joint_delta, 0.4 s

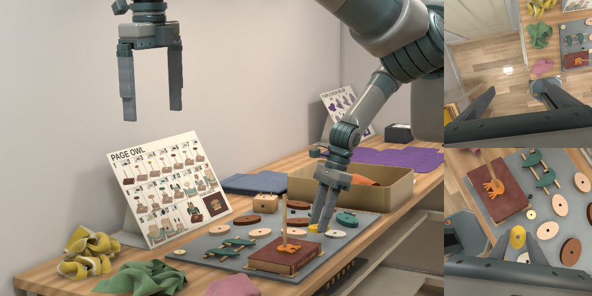R joints 77 50 -125 116 47 -39 -147, 490 -229 66, 19 26 -95, 80 -60 -1, 43. L joints -28 126 26 109 119 -74 32, 519 429 483, 0 0 -100, 0 -100 0, 128. Torso joints 883. Base. Camera -331 1461 680, 55 -81 -20, -83 -55 -3

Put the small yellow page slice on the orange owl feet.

R516449600555590298834490 B500500500
